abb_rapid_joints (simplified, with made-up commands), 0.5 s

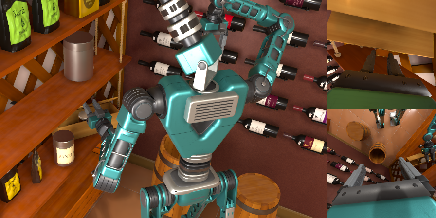R joints 130 42 -81 115 -46 108 -98, 282 -145 1261, 0 0 -100, 0 100 0, 94. L joints -9 21 -18 100 80 34 -64, 503 276 918, 97 18 19, -19 98 0, 35. Torso joints 242. Camera -989 644 1962, 74 -36 -56, -37 -92 11
T_ROB_R: MoveAbsJ [130.5,42.4,-81.1,114.5,-45.8,107.6,-98.2], v10, fine, tool0;
T_ROB_R: g_MoveTo 94.0;
T_ROB_L: MoveAbsJ [-8.5,21.5,-17.6,99.7,79.8,34.3,-63.8], v10, fine, tool0;
T_ROB_L: g_MoveTo 35.0;
Set_torso [242.2];

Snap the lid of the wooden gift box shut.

T_ROB_R: MoveAbsJ [130.4,42.4,-81.1,114.4,-45.8,107.6,-98.3], v10, fine, tool0;
T_ROB_L: MoveAbsJ [-9.4,22.3,-23.2,90.5,70.2,42.5,-51.1], v150, fine, tool0;
T_ROB_L: g_MoveTo 32.0;
